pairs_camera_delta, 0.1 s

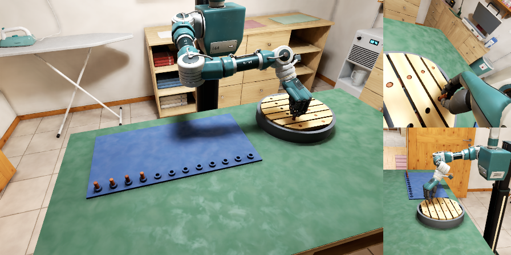R 403 -58 856, 4 79 61, 64 45 -63, 2, tips 15 36 125, 24 57 126, 6 50 125, -10 41 61, -22 40 55. Base. Camera 586, -4 -79 -61

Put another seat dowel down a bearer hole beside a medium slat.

position x=+0 y=+6 z=+3 rotation rx=+0.2 ry=+1.2 rz=-1.6 grip=-2 thumb thumb_x=+2 thumb_y=+5 thumb_z=-1 index index_x=-1 index_y=-4 index_z=-1 middle middle_x=+0 middle_y=-1 middle_z=+0 ring ring_x=+0 ring_y=+0 ring_z=+0 little little_x=+0 little_y=+0 little_z=+0
